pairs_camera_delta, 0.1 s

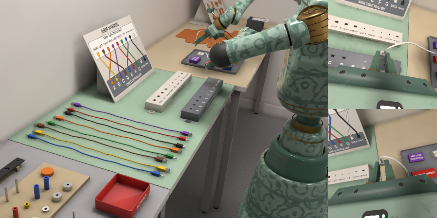R 167 -331 1914, -71 47 53, 36 -41 84, 15. L 201 -195 1737, -70 47 53, 37 -39 84, 15. Base. Camera 729, 7 -89 -45

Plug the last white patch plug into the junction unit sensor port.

R: position x=+8 y=+4 z=+17 rotation rx=+0.0 ry=-0.1 rz=+0.1 grip=-15 | L: position x=+16 y=+25 z=+24 rotation rx=-0.2 ry=+0.2 rz=-0.2 grip=-15 | base forward=+0 left=+0 turn_left=+0.0
